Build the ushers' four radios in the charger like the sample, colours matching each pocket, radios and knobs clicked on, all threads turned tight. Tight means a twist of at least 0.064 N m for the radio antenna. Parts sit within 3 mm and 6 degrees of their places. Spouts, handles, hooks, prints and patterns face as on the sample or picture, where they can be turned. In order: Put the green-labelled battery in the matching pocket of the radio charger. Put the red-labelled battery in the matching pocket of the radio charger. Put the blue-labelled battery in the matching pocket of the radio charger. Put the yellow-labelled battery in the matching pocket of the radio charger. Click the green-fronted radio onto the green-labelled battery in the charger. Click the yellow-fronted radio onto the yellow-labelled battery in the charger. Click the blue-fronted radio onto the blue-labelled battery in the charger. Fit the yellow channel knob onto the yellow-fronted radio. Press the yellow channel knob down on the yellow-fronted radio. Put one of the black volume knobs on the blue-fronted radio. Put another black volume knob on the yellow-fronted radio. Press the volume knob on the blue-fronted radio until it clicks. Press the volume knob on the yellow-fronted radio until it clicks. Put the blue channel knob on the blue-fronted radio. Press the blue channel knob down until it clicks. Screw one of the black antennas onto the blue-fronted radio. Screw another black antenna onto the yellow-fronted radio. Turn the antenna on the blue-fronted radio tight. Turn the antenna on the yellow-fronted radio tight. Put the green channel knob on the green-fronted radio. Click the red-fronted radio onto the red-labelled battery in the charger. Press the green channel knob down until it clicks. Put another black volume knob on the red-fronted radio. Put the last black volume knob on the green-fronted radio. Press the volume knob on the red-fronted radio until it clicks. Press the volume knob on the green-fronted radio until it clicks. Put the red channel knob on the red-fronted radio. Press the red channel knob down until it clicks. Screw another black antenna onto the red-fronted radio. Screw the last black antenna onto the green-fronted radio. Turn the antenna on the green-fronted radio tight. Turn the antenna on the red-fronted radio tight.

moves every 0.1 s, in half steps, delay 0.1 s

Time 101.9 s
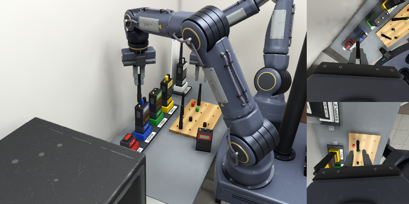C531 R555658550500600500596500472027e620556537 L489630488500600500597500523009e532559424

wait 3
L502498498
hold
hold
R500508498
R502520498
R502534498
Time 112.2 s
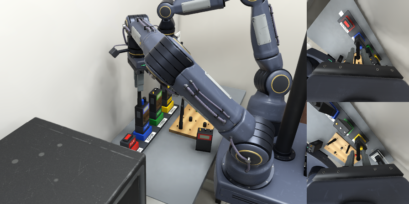C531 R514635539500600500441500580022e589557526 L488635488499600500446499584022e512573413

R502498500500394500500 L502500498500394500500
R503500497498394500500 L502498498500394500500
R502500498498394500500 L500498498500394500500
R502498500500396500500 L500500500500396500500e512490509
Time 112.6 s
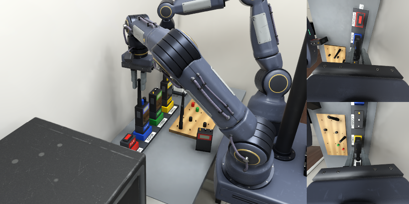C531 R514635539500600500401500514022e590558530 L488635488500600500402500521022e516569415

R502498498500396500500 L502498500502396500500
R502500498500394500500 L502498498502396500500
R502500498500394500500 L502498498500394500500
R500498498500396500500 L502500498500396498500
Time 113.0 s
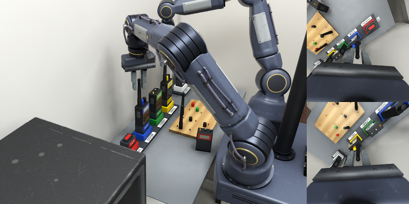C531 R514635539500600500421500439022e591559533 L488635488499600500416500445022e520566417

R500498498500396500500 L502498498500396500500
R502500498500396500500 L502498498500396500500e510494509
R502500498500394500500 L502498500500396500500
R502498498500396500500 L500500498500396500500
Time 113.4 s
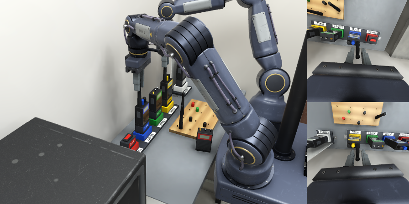C531 R514635539500600500487500401022e591561537 L488635488500600500480500402022e523564419

R502498498500394500500 L502500498502394500500
R502498500500394500500 L502498498502394500500
R502500498500394500500 L502498498500394500500
R500500498500396500500 L502498498500396500500
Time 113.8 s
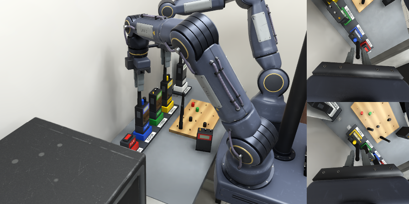C531 R514634539500600500561500421022e591562540 L488635488500600500555501416022e527562421

R500498498500392500500 L502498498500394500500
R502498500500394500500 L502498498500394500500e510496510
R502500498500396500500 L500500498500394500500
R500500498500394500500 L500500498500396500500
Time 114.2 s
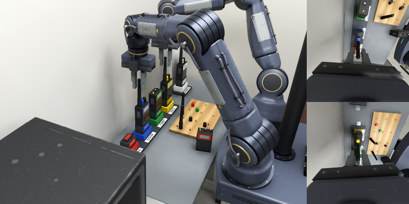C531 R514635539500600500599500489022e591564543 L488635488500600500598500481022e530560423

R502498498500402502500 L502498500502404500500
R502498498500438502500 L502498500502438500500
L502498498500476500500
hold
